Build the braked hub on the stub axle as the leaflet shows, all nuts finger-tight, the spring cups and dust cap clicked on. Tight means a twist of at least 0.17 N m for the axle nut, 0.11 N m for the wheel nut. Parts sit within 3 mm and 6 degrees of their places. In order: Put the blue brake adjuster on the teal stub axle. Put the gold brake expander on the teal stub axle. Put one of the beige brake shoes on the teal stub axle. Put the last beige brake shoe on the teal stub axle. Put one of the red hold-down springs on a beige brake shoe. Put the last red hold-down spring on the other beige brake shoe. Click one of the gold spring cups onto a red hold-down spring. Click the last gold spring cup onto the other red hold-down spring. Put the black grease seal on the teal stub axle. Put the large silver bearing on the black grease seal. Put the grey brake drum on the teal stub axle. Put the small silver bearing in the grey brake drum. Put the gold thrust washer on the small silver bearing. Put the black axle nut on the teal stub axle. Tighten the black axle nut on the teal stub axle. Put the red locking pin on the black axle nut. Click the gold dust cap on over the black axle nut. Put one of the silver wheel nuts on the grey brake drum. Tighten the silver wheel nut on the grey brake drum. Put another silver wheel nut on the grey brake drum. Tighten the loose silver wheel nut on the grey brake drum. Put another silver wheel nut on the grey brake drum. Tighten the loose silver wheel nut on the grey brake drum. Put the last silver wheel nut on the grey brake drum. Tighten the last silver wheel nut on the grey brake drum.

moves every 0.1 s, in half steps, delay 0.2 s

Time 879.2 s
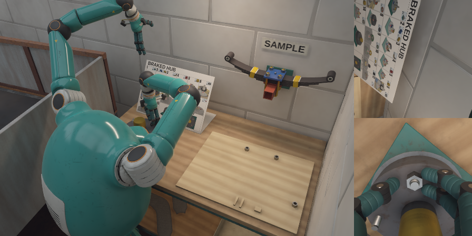C537 R466720536500600500551500414025t500476645i512518647m488518646e510648477 L465639596529587540526453584126t500586638i512415640m488414639e379608551

Rt500505500i500494500m500495500
R500500500500502500500t500505500i500499499m500495500
Rt500505500m500498500
R500500500500504500500t500505500m500501500
R500500500501528498500t500505500
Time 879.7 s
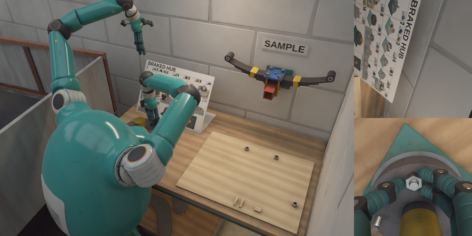C537 R466720536500600500549500413015t500482646i512515647m488513647e510648477 L465639596529587540526453584126t500586638i512415640m488414639e379608551

R502500501501556498500t500509497i500492498m500491497
R502500501500570500500t500520490i500482493m500482492
R502500501502572501500t500522487i500480491m500480491
R502500501502550501500t500523487i500480491
Rt500525485i500478489m500480490
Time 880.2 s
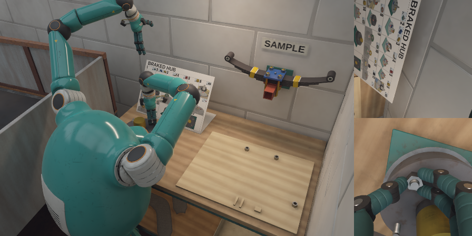C537 R466721536500600500510500400009t500486645i512514646m488511646e509647477 L465639596529587540526453584126t500586638i512415640m488414639e379608551

R502498501500504500500t500528483i500476488m500478489
Rt500529482i500475487m500477488
Rt500525486i500478490m500480491
Rt500511496i500491497m500491497
R502500501500500500500t500499500i500501500m500501500
Rt500498500i500502500m500502500
R502500501500496500500t500497500i500503500m500503500
